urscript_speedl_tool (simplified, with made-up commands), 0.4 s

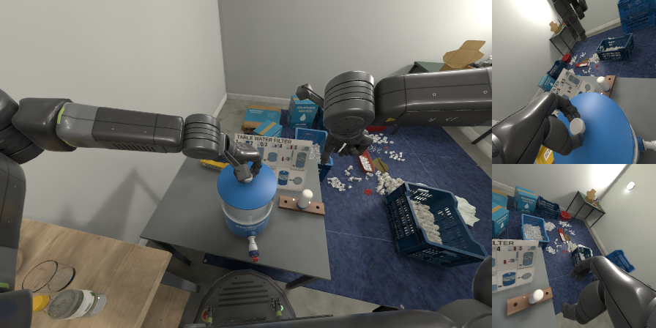R 241 329 315, 0 100 0, 83 0 56, 50, tips 15 15 124, 24 79 125, 6 79 125, -10 40 66, -22 39 60. L 5 401 300, 0 100 0, -76 0 -65, 26, tips 15 -25 124, 24 -66 126, 7 -68 125, -10 -40 63, -21 -39 57. Base. Head -4 46. Camera 694, 0 76 65, 100 0 0

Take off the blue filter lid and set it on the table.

right: speedl(in_tool([-0.003, 0.000, 0.001, 0.00, 0.00, 0.09]), a=5)
right: rq_move(123)
right: set_thumb([0.000, 0.000, 0.000])
right: set_index([0.000, 0.000, 0.000])
right: set_middle([0.000, 0.000, 0.000])
right: set_ring([0.000, 0.000, 0.000])
right: set_little([0.000, 0.000, 0.000])
left: speedl(in_tool([-0.001, 0.000, -0.012, 0.00, 0.00, 0.00]), a=5)
left: rq_move(224)
left: set_thumb([0.000, 0.000, 0.000])
left: set_index([0.000, 0.000, 0.000])
left: set_middle([0.000, 0.000, 0.000])
left: set_ring([0.000, 0.000, -0.005])
left: set_little([0.001, -0.003, -0.008])
set_base([0.000, 0.000, 0.000])
set_head([0.00, 0.00])
